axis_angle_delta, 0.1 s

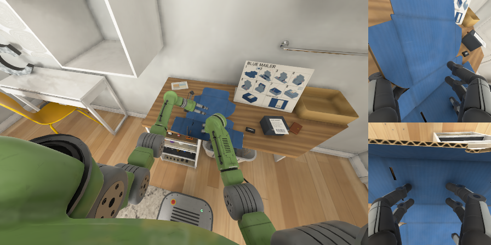R 564 -76 28, 41 1 -91, 0 100 1, 68, tips 18 -44 147, 18 41 146, -18 43 147, -18 -43 147. L 691 14 84, 38 -70 -60, -59 -69 43, 76, tips 18 43 147, 18 -49 146, -18 -42 147, -18 42 147. Base. Camera 100 -30 722, 57 17 -80, 24 -97 -3

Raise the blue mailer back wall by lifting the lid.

right position: -0.3 0.0 -2.0; rotation: -0.52 0.32 0.79 1.3; gripper: 7.6; thumb: 0.0 0.2 0.0; index: 0.0 1.1 0.2; middle: 0.0 0.0 0.0; ring: 0.0 0.0 0.0
left position: -1.7 0.1 0.2; rotation: 0.30 -0.53 -0.79 12.0; gripper: 6.5; thumb: 0.0 -0.1 -0.1; index: 0.0 1.2 0.1; middle: 0.0 0.5 0.0; ring: 0.0 0.0 0.0
base: 0.0 0.0 0.0
